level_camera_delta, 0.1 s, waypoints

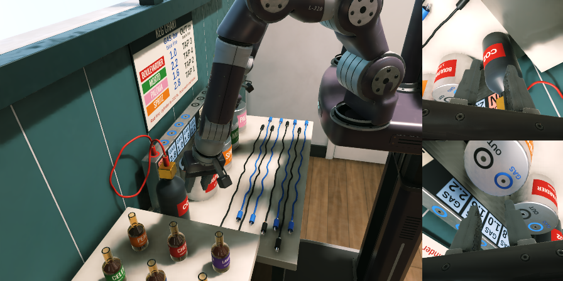R -19 512 952, -41 91 9, 60 35 -72, 34. L -76 533 621, -28 93 23, -91 -18 -36, 34. Base. Camera 740, -4 54 84, 100 7 0

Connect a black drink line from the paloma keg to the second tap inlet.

R563529570526492479500 L525535516467515493500 B500500500
